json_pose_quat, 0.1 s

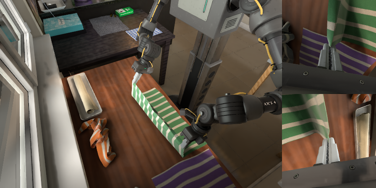R 481 3 948, 53 -2 -85, 85 -3 53, 2. L 486 455 943, 33 -1 -94, -94 3 -33, 3. Camera 783 602 1606, -32 -57 -76, -86 51 -1
{"right": {"position": [0.481, 0.003, 0.948], "rotation": [0.197, 0.691, 0.668, 0.192], "gripper": 0.002}, "left": {"position": [0.486, 0.455, 0.943], "rotation": [0.116, -0.684, 0.710, -0.121], "gripper": 0.003}}

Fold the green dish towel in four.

{"right": {"position": [0.504, 0.001, 0.936], "rotation": [0.188, 0.694, 0.671, 0.181], "gripper": 0.000}, "left": {"position": [0.508, 0.454, 0.933], "rotation": [0.110, -0.685, 0.711, -0.114], "gripper": 0.006}}
